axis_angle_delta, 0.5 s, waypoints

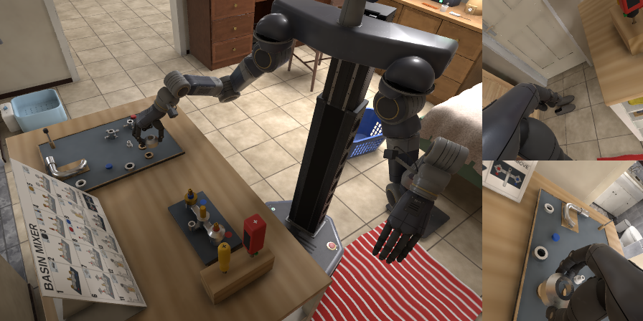R 432 -457 931, 0 -1 -100, 79 -61 0, 43, tips 15 17 124, 24 75 126, 6 75 125, -10 42 56, -22 41 51. L 346 350 1016, 0 0 -100, -100 0 0, 96, tips 15 12 123, 21 -106 124, 4 -106 125, -13 -107 122, -28 -104 102. Base. Camera 937 320 1693, -58 -43 -70, -62 78 4

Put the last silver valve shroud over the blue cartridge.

right position: 5.2 17.8 4.3; rotation: 0.01 0.02 1.00 34.4; gripper: 2.8; thumb: 0.1 1.5 -0.2; index: -0.1 -0.9 -0.1; middle: 0.0 -0.7 -0.2; ring: -0.1 0.0 0.0; little: 0.1 -0.1 0.1
left position: 0.0 0.0 0.0
base: 0.0 0.0 0.0
